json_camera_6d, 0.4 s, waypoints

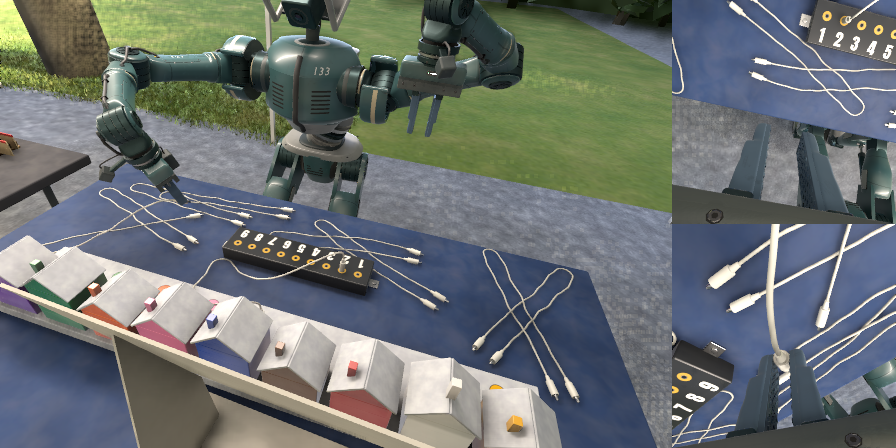R -373 -63 830, 20 60 77, -65 -51 56, 11. L 164 -188 681, -7 78 62, -96 -23 18, 23. Base. Camera 597, 7 -79 -62
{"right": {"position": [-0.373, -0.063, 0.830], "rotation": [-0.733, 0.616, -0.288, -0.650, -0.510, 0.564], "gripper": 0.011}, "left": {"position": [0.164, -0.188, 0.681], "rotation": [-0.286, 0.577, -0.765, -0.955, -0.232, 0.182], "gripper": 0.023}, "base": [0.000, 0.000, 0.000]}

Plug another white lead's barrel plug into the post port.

{"right": {"position": [-0.399, -0.034, 0.772], "rotation": [-0.653, 0.407, -0.639, -0.751, -0.457, 0.476], "gripper": 0.000}, "left": {"position": [0.163, -0.189, 0.681], "rotation": [-0.285, 0.575, -0.767, -0.956, -0.229, 0.184], "gripper": 0.023}, "base": [0.000, 0.000, 0.000]}
